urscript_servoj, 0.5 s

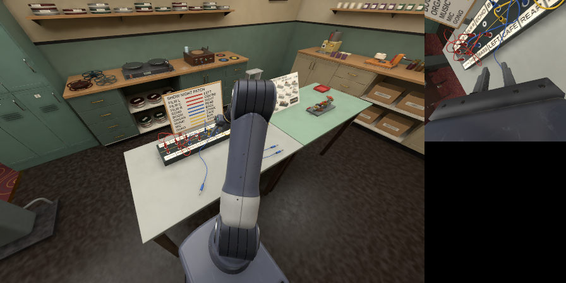R joints 39 40 78 35 59 -38, 536 -241 214, 41 31 -86, -22 -88 -42, 29. Torso joints 584. Base. Head -31 45. Camera 10 110 762, 60 -37 -71, -52 -85 0
servoj([0.6785, 0.6902, 1.3616, 0.6168, 1.0375, -0.6699])
rq_move(187)
set_torso([0.584])
set_base([0.000, 0.000, 0.0000])
set_head([-0.5486, 0.7874])

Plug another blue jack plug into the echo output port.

servoj([0.5655, 0.7673, 1.4058, 0.4465, 1.3959, -0.1613])
set_base([0.000, 0.000, -0.0003])
